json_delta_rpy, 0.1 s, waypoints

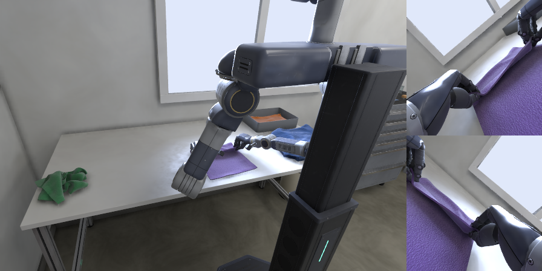R 527 -116 832, 47 12 -88, 85 22 48, 0, tips 15 41 124, 22 50 126, 4 47 125, -12 47 122, -28 49 110. L 529 111 832, 45 -17 -88, -82 30 -48, 0, tips 17 -46 124, 22 -55 127, 3 -48 126, -12 -47 121, -28 -49 109. Base. Camera -428 544 1491, 81 -37 -46, -40 -91 4

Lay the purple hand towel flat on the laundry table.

{"right": {"position": {"x": -2.1, "y": -0.7, "z": 0.4}, "rotation": {"roll": -0.4, "pitch": 0.0, "yaw": 0.1}, "thumb": {"thumb_x": 6.6, "thumb_y": 40.9, "thumb_z": -25.6}, "index": {"index_x": -4.9, "index_y": -25.8, "index_z": -14.2}, "middle": {"middle_x": 0.5, "middle_y": -11.3, "middle_z": -7.1}, "ring": {"ring_x": 0.0, "ring_y": 0.8, "ring_z": 0.0}, "little": {"little_x": 0.8, "little_y": 0.8, "little_z": -0.1}}, "left": {"position": {"x": 0.5, "y": 1.5, "z": 0.3}, "rotation": {"roll": 0.2, "pitch": 0.3, "yaw": -0.1}, "thumb": {"thumb_x": 4.5, "thumb_y": -39.2, "thumb_z": -26.5}, "index": {"index_x": -3.9, "index_y": 28.3, "index_z": -14.2}, "middle": {"middle_x": 1.9, "middle_y": 13.6, "middle_z": -7.8}, "ring": {"ring_x": 0.0, "ring_y": -0.4, "ring_z": 0.0}, "little": {"little_x": 0.1, "little_y": -0.3, "little_z": 0.0}}, "base": {"forward": -0.5, "left": 0.0, "turn_left": 0.0}}
